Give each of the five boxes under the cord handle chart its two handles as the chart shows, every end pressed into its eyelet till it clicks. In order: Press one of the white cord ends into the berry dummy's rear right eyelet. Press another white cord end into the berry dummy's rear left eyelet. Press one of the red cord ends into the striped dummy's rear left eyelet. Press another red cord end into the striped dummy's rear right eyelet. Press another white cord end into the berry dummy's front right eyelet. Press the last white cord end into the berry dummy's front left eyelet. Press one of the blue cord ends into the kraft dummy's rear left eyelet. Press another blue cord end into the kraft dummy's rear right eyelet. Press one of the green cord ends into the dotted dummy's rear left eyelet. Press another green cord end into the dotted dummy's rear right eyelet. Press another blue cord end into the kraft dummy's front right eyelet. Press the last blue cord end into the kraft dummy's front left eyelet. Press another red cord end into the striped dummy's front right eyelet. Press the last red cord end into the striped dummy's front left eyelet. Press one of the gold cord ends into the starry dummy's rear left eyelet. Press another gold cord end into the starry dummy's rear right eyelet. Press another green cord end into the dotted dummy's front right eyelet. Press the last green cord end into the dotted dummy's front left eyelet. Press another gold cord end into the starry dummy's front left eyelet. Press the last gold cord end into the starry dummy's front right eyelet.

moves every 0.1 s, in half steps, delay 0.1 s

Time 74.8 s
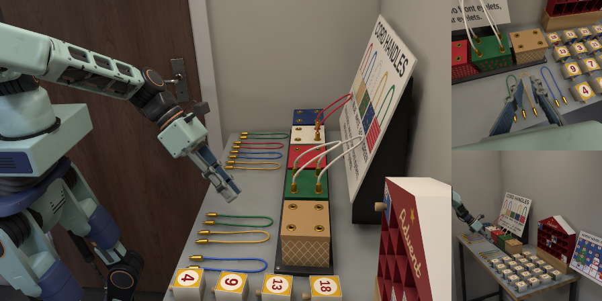C527 R484619430547582467475477406020e392516406

R443518445525496553500e466474504
R447524449529496550500e477510489
R451530453533496546500e491538478
R460530460528498539500e505548478
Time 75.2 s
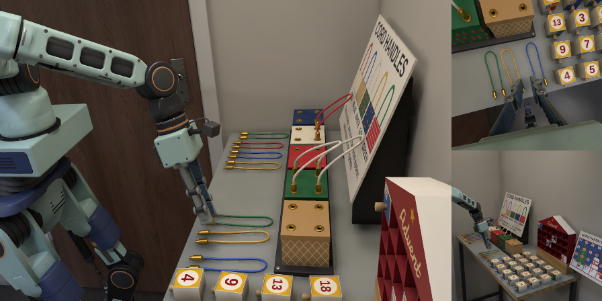C527 R472624419514598487485490402020e386517404

R468528468522500531500
R477522479513500523500
R485514485509500518500
R492508492505502512500
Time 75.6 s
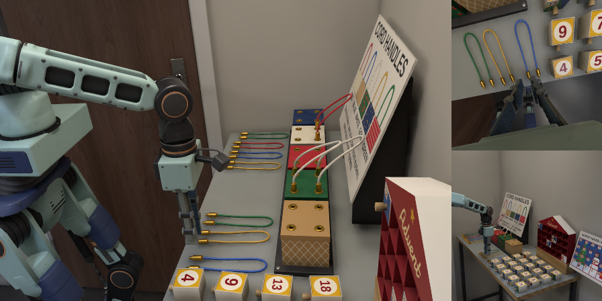C527 R466628413496600500486500401020e389524401

R496506494
R498502498500500502500
R498500500
R500500500
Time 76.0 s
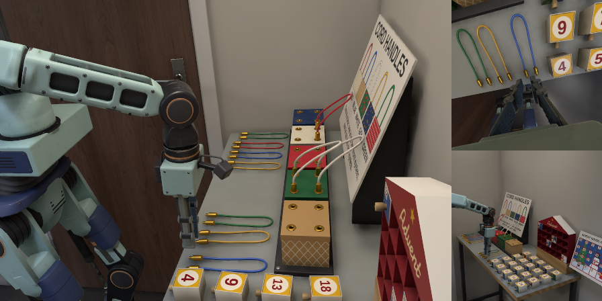C527 R466629413493600501485500401020e390525401

hold
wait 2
R506510500
R514522497
R520534497500498500500
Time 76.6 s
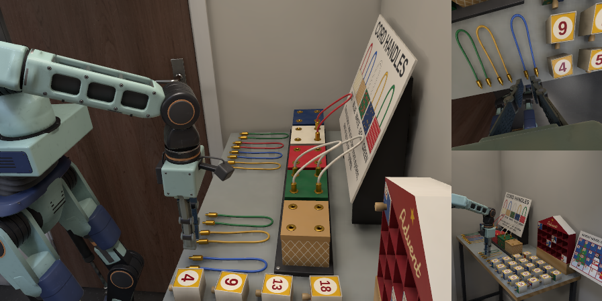C527 R467631412493600501485500401020e392527401

R520540497
R512540497498498500500
R506534498
R500524500
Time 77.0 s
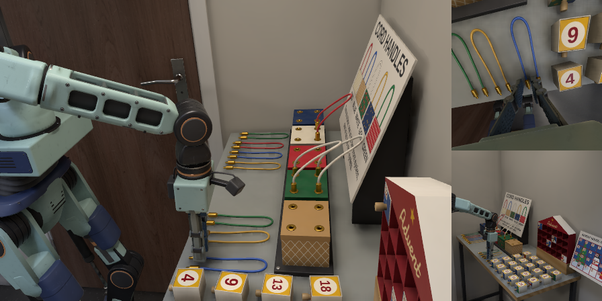C527 R470639412493600501487500401020e396532401

R500514500
R500506500
hold
hold
R500506500500500500490
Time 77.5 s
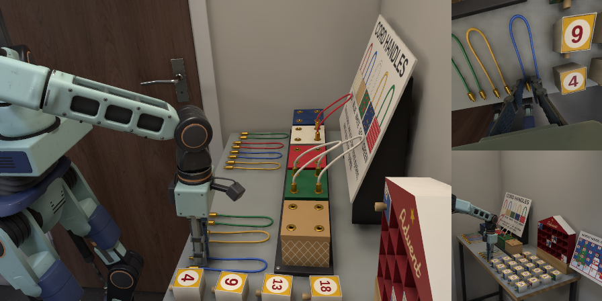C527 R470641412493600500487499401020e396533401

R500506500500500500490
R500506500502500500490
R500504498500500502484
hold
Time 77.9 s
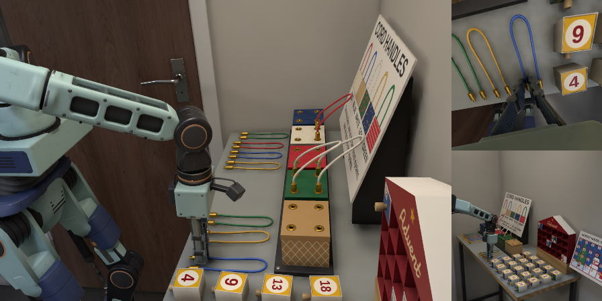C527 R470641412493600501487500401011e397533401

R500504498500500500500
hold
hold
hold
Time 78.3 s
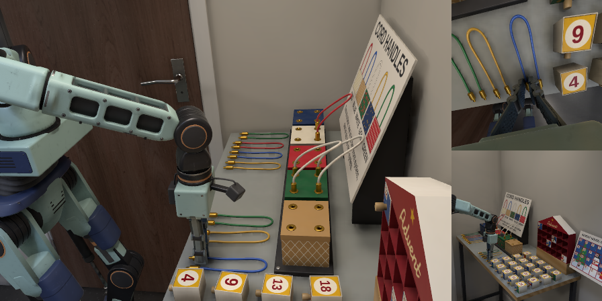C527 R470641412494600501487500401010e396533401

hold
R502486500498500496500e486494497
R504464500495502490500
R506434502491504476500
R508416504486506463500
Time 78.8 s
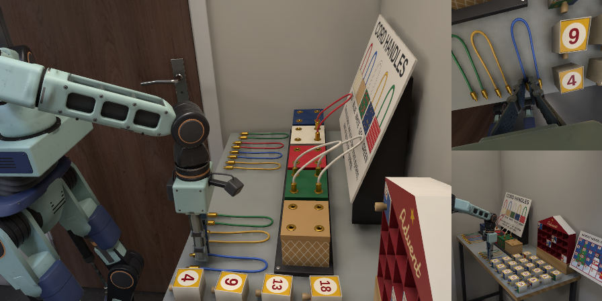C527 R471636412499600498486498401010e391527401

R512406507481508453500e415414515
R519408511481510451500e425422522
R533414516481512451500e447434525
R547422521481512451500e471458520
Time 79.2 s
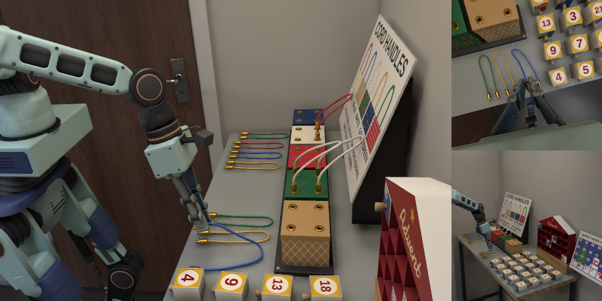C527 R474616413532593483477490403010e375509405

R568444526483510451500e500504498
R584466527485510449500e525554475
R599482521487508445500e540596458
R603490512489504443500e544626456
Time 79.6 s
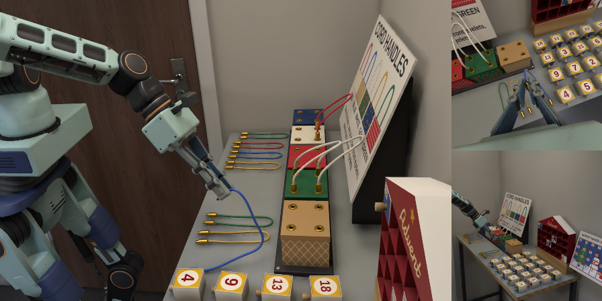C527 R489605419562572469466489407010e379518402

R604496504491502442500e542648460
R604500500491500442500
R606504496489496443500
R600510495487496445500
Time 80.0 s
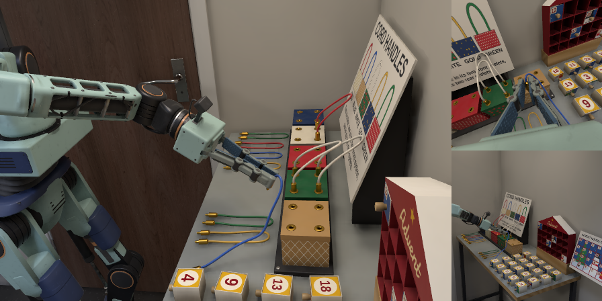C527 R512604420585540465463497407010e388548396

R580526496487496453500
R554542497490498464500
R526544499493498480500
R508540498496500492500
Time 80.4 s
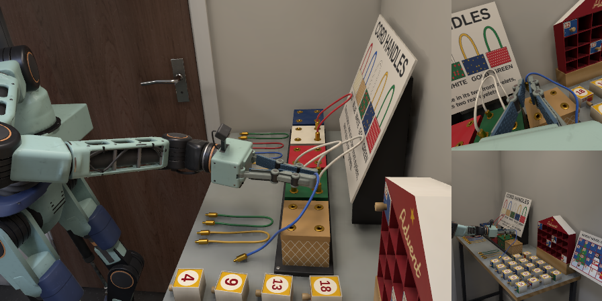C527 R527610420593509465465501406010e393573399

R502528498
R500516498
R500508498
hold
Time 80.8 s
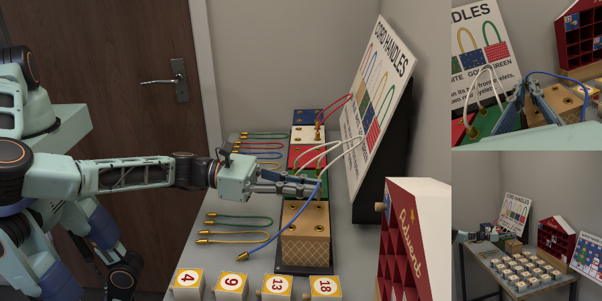C527 R528614420594507465465500406010e394577400

hold
hold
hold
hold
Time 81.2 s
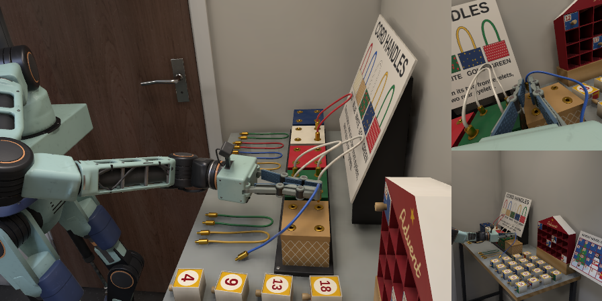C527 R528614420593507465465500406010e394577400

hold
hold
R500504502
R500508502
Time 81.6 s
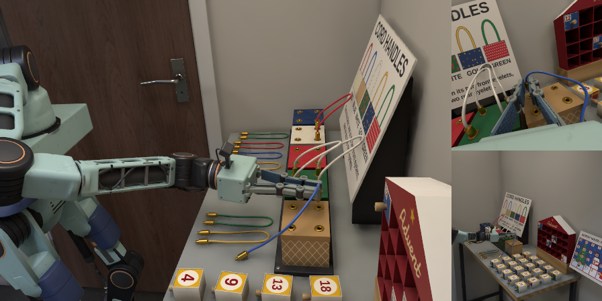C527 R528614420593507465465500406010e394577400

R500512502
R500516500
R500520500
R500520500
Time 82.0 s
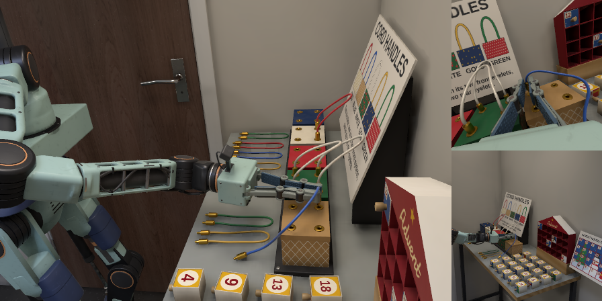C527 R528617420593507465465500406010e394579401

R500518500e506504504
R500518500e510494501
R500518500e514488501
R500522500e512490501
